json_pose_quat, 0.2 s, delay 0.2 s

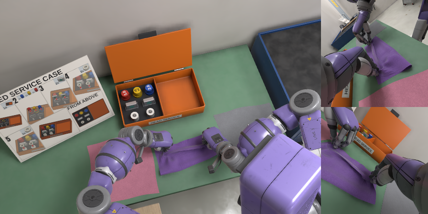R 405 -45 26, 19 1 -98, 98 4 19, 0, tips 14 39 125, 24 48 125, 6 48 126, -10 43 56. L 443 125 22, 0 -2 -100, 13 99 -2, 0, tips 15 -40 126, 21 -52 126, 3 -49 127, -13 -47 122. Base. Camera 69 255 1300, 39 -13 -91, -38 -93 -3
{"right": {"position": [0.405, -0.045, 0.026], "rotation": [0.068, 0.691, 0.716, 0.070], "gripper": 0.000, "thumb": [0.014, 0.039, 0.125], "index": [0.024, 0.048, 0.125], "middle": [0.006, 0.048, 0.126], "ring": [-0.010, 0.043, 0.056]}, "left": {"position": [0.443, 0.125, 0.022], "rotation": [0.001, 0.067, 0.998, -0.009], "gripper": 0.000, "thumb": [0.015, -0.040, 0.126], "index": [0.021, -0.052, 0.126], "middle": [0.003, -0.049, 0.127], "ring": [-0.013, -0.047, 0.122]}, "base": [0.000, 0.000, 0.000]}

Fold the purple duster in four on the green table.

{"right": {"position": [0.403, -0.045, 0.027], "rotation": [0.060, 0.691, 0.717, 0.064], "thumb": [0.016, 0.040, 0.123], "index": [0.024, 0.054, 0.125], "middle": [0.006, 0.055, 0.124], "ring": [-0.010, 0.042, 0.059]}, "left": {"thumb": [0.016, -0.043, 0.124], "index": [0.021, -0.054, 0.126], "middle": [0.004, -0.057, 0.126], "ring": [-0.014, -0.059, 0.123]}}
